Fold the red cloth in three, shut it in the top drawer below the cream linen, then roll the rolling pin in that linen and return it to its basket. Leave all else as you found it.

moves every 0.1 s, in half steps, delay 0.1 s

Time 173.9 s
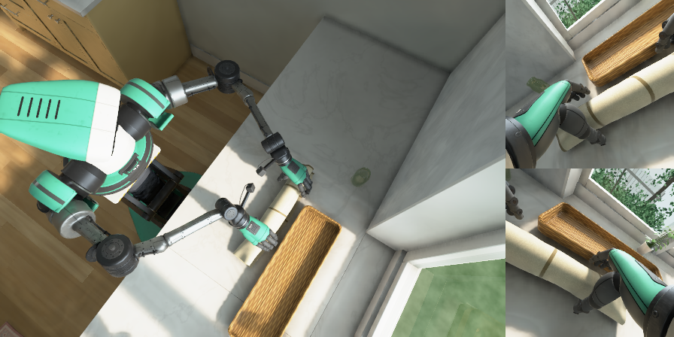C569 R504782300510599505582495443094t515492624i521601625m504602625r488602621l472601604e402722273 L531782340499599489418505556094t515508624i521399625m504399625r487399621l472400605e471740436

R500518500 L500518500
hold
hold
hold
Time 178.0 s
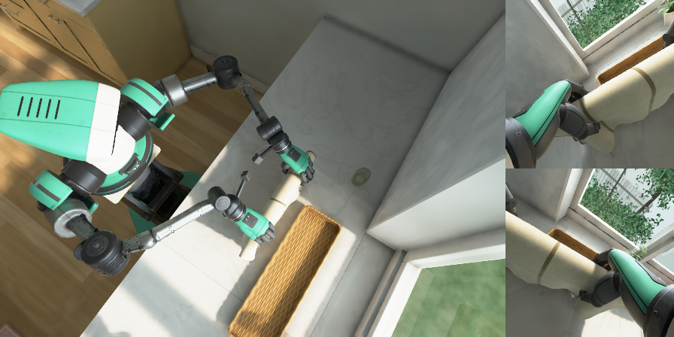C569 R504755300517598500581486444041t515520624i521576625m504576625r487577622l473572609e398710273 L531755340506598484417514554044t514482624i521423625m503424625r487422622l472428609e471733436

hold
hold
hold
hold
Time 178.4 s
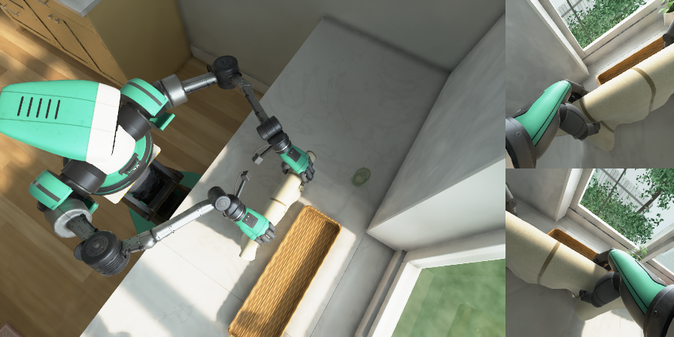C569 R504755300517598500581486444041t515520624i521576625m504576625r487577622l473572609e398710273 L531755340506598484417514554043t514482624i521423625m503424625r487422622l472428609e471733436

hold
hold
hold
Lm501508498
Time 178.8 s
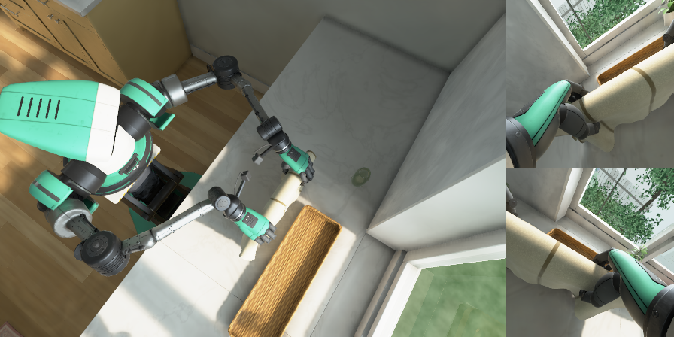C569 R504755300517598500581486444041t515520624i521576625m504576625r487577622l473572609e398710273 L531755340506598484417514554043t514482624i521423625m503424625r487422622l472428609e471733436

hold
hold
hold
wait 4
R499490483500500497500 L499488483498498496500
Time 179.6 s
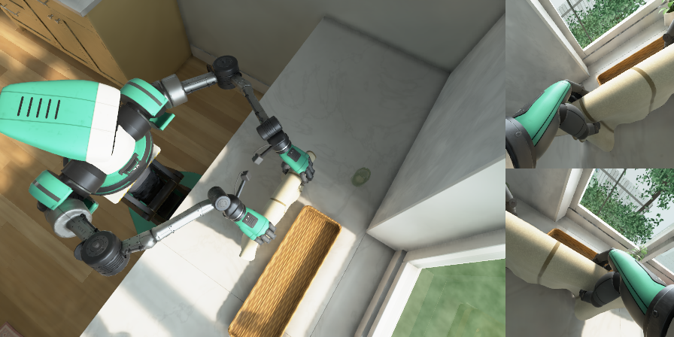C569 R504755300517598500581486444041t515520624i521576625m504576625r487577622l473572609e398710273 L531755340506598484417514554043t514482624i521423625m504424625r487422622l472428609e471733436

R496480462497502495500 L499480462497498495500
R496470435495502493500t502526494 L497470434495498493500e517486454
R497468418494502492500m500493499 L497466418494498492500
R503474405494502489500 L504470408494498489500
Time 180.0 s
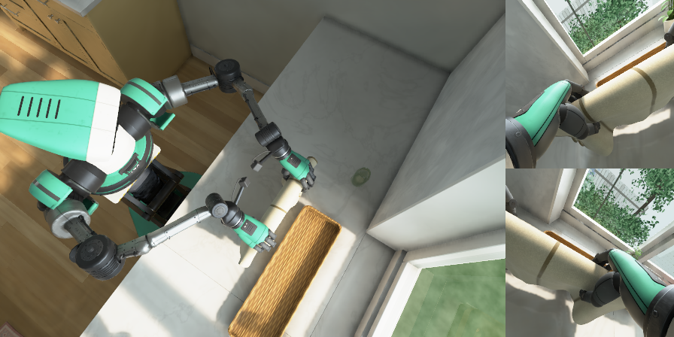C569 R504751291521598498580481444041t515520624i521576625m504576625r487577622l473572609e396709270 L531751331510598481417518553043t514482624i521424625m504425625r487422622l472428609e473732431

R509480404494500489500 L511480406492498488500
R516490405492502491500 L516490405492498488500
R521496406491502489500 L521496406492498488500
R522500405492502488500l500499500 L523498406492498488500r501503500
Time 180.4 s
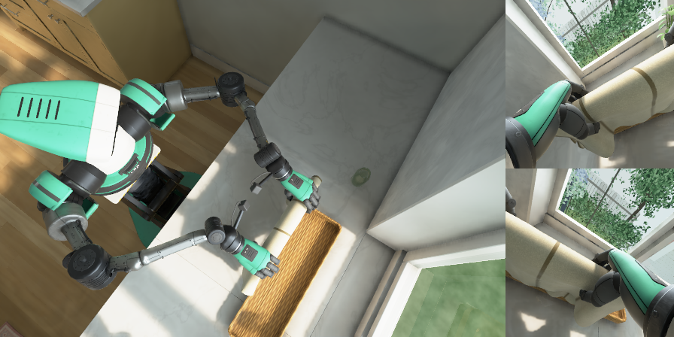C569 R507748271528596493578473444041t514520624i521576625m504576625r487577622l473572609e391711264 L534748312517596477419527551043t514482624i521424625m504425625r487422622l472428609e477731416

R522500405492502488500 L523498406491498486500e499496416
R520500404492502488500 L523498406491498486500e493496414
R521500406492502488500 L524498409491498486500e487498414
R522506408491502486500 L525506410491496486500l500501500e481504409
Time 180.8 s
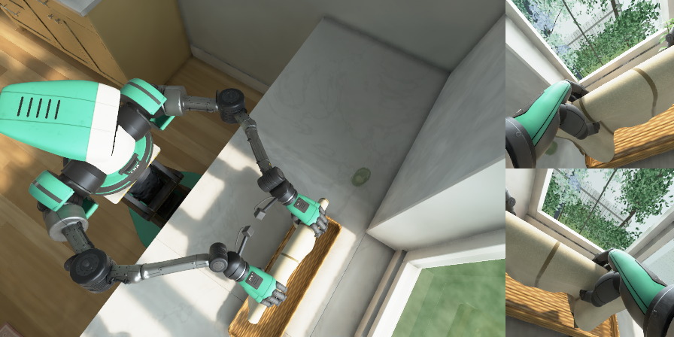C569 R512748252535593488576464445040t515520624i521576625m504575625r487577622l473571609e391715262 L539749292525593472421536549043t514482624i521424625m504425625r488421622l472428609e477731399

R527518415489504485500 L528518416489496485500e477510414
R531542431488504484500 L532542433486496483500
R531566453488504484500 L532566457487496481500
R518584479 L522584484494498489500
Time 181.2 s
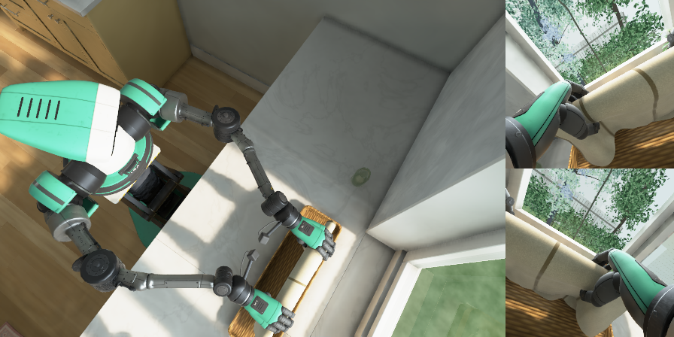C569 R518754236544588481571453447040t514520624i522575625m504575625r487577622l473571609e393721263 L545755276534588466424547545043t513482624i521424625m504424625r488421622l472429609e473733381

R501588498500500500500 L504588501500498500500r500504499
R480582514509500511500m500493498 L484584515507500514500i499515498
R467574522514500520500 L470574525513500522500
R463560524517498523500 L466558526516502524500e505506515
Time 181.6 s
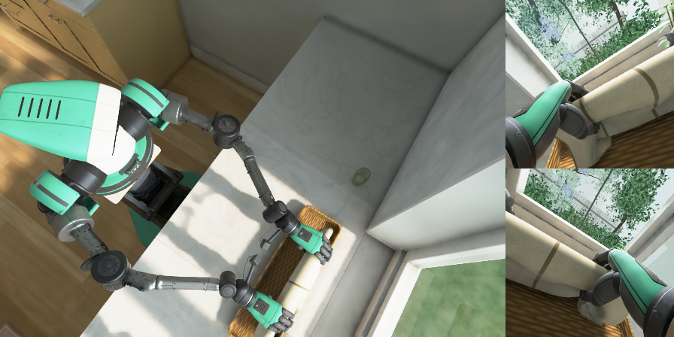C569 R518772236542589483572456446040t514521624i522575625m504575625r487577622l473571609e395729263 L545772276532589468423544546042t513482624i521424625m504425625r488421622l472429609e471741379

R467546522516498524500 L470546525516502524500m500508498e503500508
R474532517514498520500 L477534520514502520500e502498501
R481524515513498519500t502525493 L483526517513500519500
R486516509509498514500 L487516512509500514500
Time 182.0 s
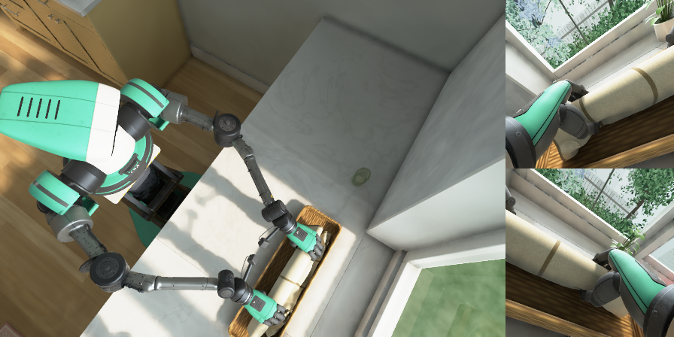C569 R512782240528596493578473444039t515521624i522575625m504575625r487577622l473571609e394731262 L539782280517596477419527551042t514482624i521424625m504425625r488422621l472429609e472742381

R489510506506498511500 L492508509506500511500
R493502505 L495502506t503473494
hold
Lm500508498
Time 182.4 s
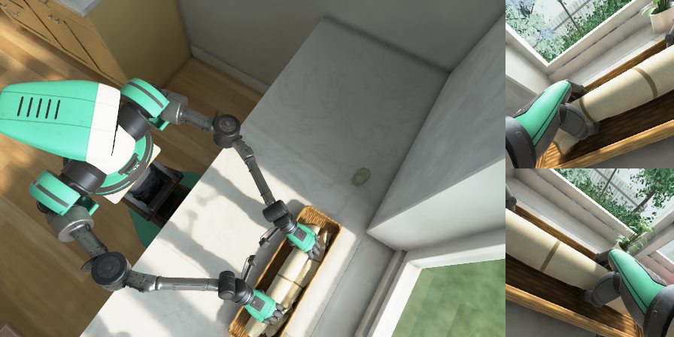C569 R510784241522598497580480444039t516522624i521575625m504575625r487576622l473571609e395731263 L537784281511597480417520553042t514481624i521424626m504425625r488422621l472429609e472742380

Ri499484497
hold
L499496502500500500500
Li499516497
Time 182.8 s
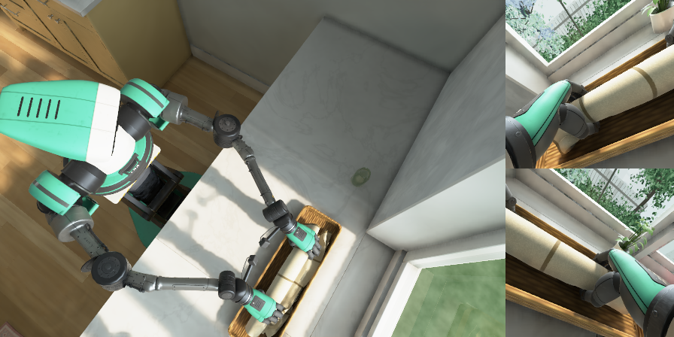C569 R510784241522598497580480444038t516522624i521575625m504575625r487576622l473571609e395731263 L537784282511597480417520553041t514481624i521424626m504425625r488422621l472429609e472742380

hold
hold
hold
hold
